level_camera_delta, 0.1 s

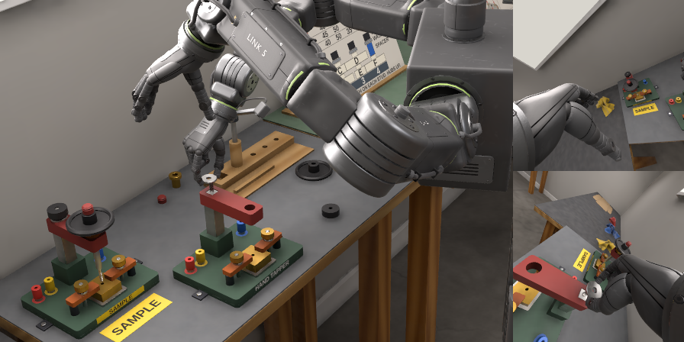R -148 823 1415, -3 100 -3, -73 -4 -68, 16, tips 13 19 104, 13 58 105, 5 38 53, -9 36 47, -19 35 43. L -152 538 1117, 0 100 0, 97 0 -26, 81, tips 13 10 103, 18 -89 104, 3 -90 105, -11 -90 102, -24 -88 86. Base. Camera 1010, -3 50 87, 100 7 0

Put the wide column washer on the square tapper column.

R502500501500500500485t501511497i501488497m500500500r500500500l500500500 L500500500 B500500500
